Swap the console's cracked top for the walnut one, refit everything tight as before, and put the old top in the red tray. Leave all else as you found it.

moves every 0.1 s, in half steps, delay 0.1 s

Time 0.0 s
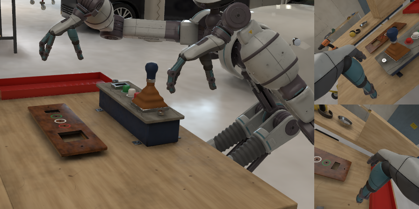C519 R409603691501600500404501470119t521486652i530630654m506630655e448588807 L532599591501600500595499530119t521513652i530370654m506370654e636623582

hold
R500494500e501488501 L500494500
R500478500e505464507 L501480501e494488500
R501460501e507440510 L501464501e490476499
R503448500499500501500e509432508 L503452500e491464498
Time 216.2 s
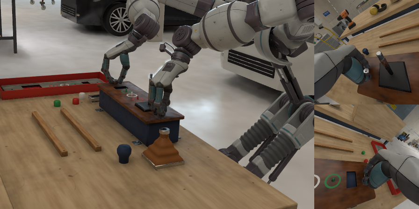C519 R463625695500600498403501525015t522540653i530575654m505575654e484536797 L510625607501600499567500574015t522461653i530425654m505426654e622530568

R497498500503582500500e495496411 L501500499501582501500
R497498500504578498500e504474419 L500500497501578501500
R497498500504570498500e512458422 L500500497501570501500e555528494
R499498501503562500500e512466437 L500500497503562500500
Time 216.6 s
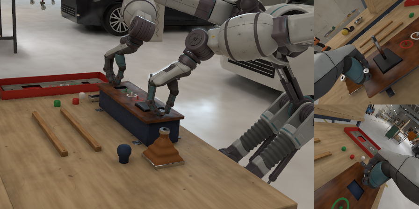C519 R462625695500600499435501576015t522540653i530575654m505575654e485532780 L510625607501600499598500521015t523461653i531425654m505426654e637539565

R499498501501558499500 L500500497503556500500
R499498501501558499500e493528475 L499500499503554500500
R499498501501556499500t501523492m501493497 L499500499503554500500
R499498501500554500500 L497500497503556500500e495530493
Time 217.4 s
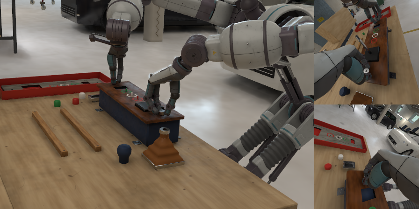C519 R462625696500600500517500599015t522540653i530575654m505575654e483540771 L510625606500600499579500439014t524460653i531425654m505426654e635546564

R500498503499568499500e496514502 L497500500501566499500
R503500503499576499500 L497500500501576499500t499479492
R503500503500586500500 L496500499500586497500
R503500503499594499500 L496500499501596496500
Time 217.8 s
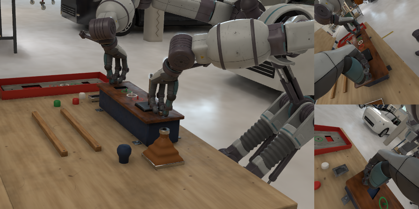C519 R462625696500600500566500575015t522540653i530575654m505575654e482544773 L511625606499600499536500407014t524460652i531425654m505426654e621543565

R503500503499600499500e495512558 L496500502500602497500
R503500503497604500500 L496500502498604496500
R504500501497604500500e502498589 L496500502498604496500
R504500501496604499500 L494500503498606496500t498480493i499513495
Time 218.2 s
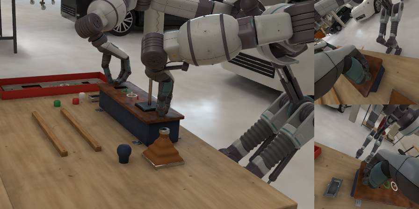C519 R463625696499600501600501508015t522540653i530575654m505575654e481545788 L510625605499600500461500408014t523460652i531424654m505426654e598539570

R503500500496604499500 L496500502497606497500e410472539
R504500498497606500500e521476607 L497498503496606499500
R504500498496606502500 L496498504496604499500
R504498498496602502500 L497498503497602497500
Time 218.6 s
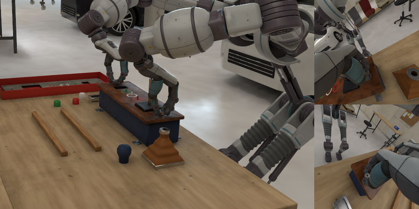C519 R463625696500600502575501434015t522540653i530575654m505575654e485540809 L510625605498600501407499463014t522460652i531425654m505426654e583535576

R503498497496598502500e537434566 L497498503497600497500
R501498499496570502500 L497498503496572499500
R501498499496528502500 L500498503496530499500
hold
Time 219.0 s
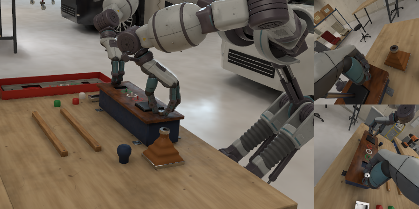C519 R464625696500600501525501403015t521540653i530575654m505575654e491529818 L510625605499600501403499523014t522460652i531425654m505426654e580532579

hold
R501498499499496501500t501521493i499488496m501494498 L500498503500496500500t499482494i499512496
R501498499500494500500t500509497i500494498m500497499 L500498503500494500500t500492498i499505499m500503499
Rt500499500i501500500m500500499 Lt501500500i500499500m500499500
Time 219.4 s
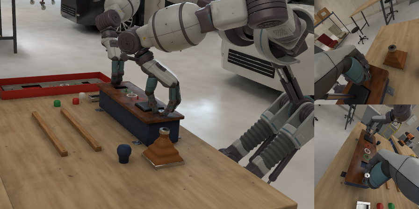C519 R464625696500600500526500403015t521539653i530575654m506575654e491530818 L510625605500600500402500522015t522460652i531425654m505426654e579532579

R501500499501496501500i500501500m500501500 L500498503500496500500t500501500
R500498500
R500498500500490500500t500501500i499501500m500501500 L500500500500490500500i500500499m500499500
R499500501500456500500t500499500i500502500m500502500 L500500500500456500500t500501500i500499500m500498500
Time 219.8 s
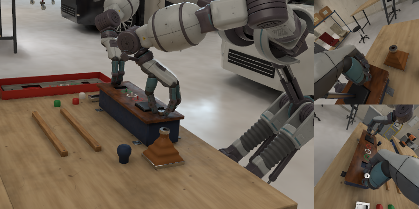C519 R464625696500600500528500404019t522537653i530576654m505576654e491530818 L510625606500600500402500520019t522462652i531422654m505424654e579532579

R497502503500420500500t500496500i500506500m500507500 L501500501501420501500t500506500i500494500m500493500
R497504500501402499500t500494499i500507500m500509499e466558428 L500502500501402501500t500507500i499493500m500493500
R499502499501396499500t500496500m501506500 L500502497503396500500
R500500497503394500500m500502500 L503500497503394500500t499501501i499499501
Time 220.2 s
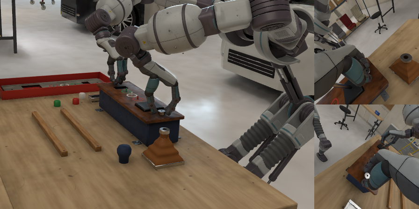C519 R463625697500600499577500436031t521532653i530583654m505584654e484543805 L509625606500600499408499461031t522468653i530416654m505417654e585535576

R500500497503392500500e483514389 L504498498501394501500
R499498499504392501500m500499500 L503498500503394503500m501500500
R499498499504394501500 L503500500503394503500
R500500497504394501500 L503500500503396503500
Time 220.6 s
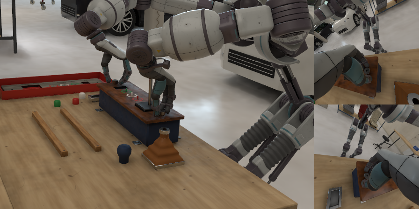C519 R463625696500600498599500511033t521531653i530584654m506585654e481546784 L510625606501600499464499407032t521468654i530416655m506416654e602538569

R498500496504394501500e508472418 L503498500503396503500
R499500499504400501500e513454427 L501498501503400503500
R500498497504404501500 L503500503502404504500
R500500500503414503500 L503500503502414504500
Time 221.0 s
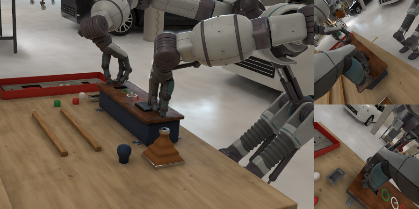C519 R462625696501600499564500577033t521531653i530584654m506584654e483540771 L510625606502600499539499408032t521468654i530416655m506416654e624541565

R499498499503426503500 L500498503502428504500
R499498499503434503500 L500500503500434503500
R500500497501438501500 L499500501500438503500
R501500499501442501500 L500500500500442503500
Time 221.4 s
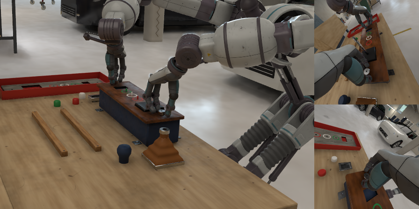C519 R462625696501600500514500599033t521531653i530584654m506584654e484537771 L510625606501600500581499442032t521468654i530416655m506416654e636542565

R501500499501444501500 L501500501500446503500
R500500500499446501500 L500500503499446501500
R500500500499446501500 L500500503499446501500e509492502
R500500500500444500500 L500500503499444501500e507524495
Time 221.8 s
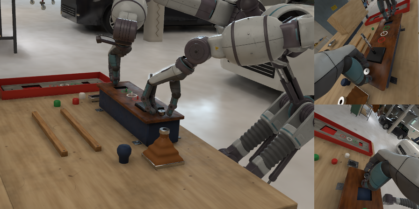C519 R462625695500600500472500596033t521531653i530584654m506584654e484533774 L510625606501600500598500480032t521468654i530416655m506416654e639539566

R503500497500444500500 L500500500499442501500e497524494
R501498499499444501500 L499500499499442501500
R500500500499438501500e506478541 L497498500499438501500
R501500501500430500500 L497498503499430499500
